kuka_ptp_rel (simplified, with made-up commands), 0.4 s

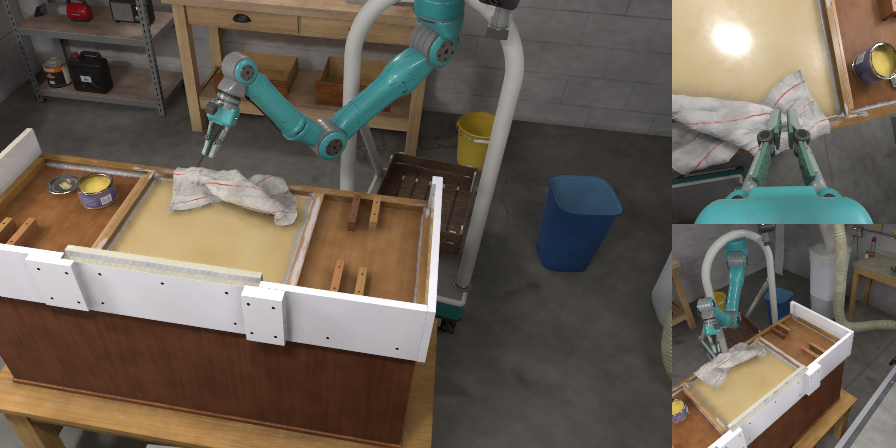R joints 43 52 92 12 -111 142, 895 -485 1125, 52 -21 -83, -2 -97 24, 7. Camera 2028 219 2016, -72 -22 -66, -31 95 2

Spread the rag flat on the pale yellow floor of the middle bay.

PTP_REL {A1 -0.65, A2 1.70, A3 -2.53, A4 2.68, A5 0.91, A6 14.16}
GRIP(8.7)
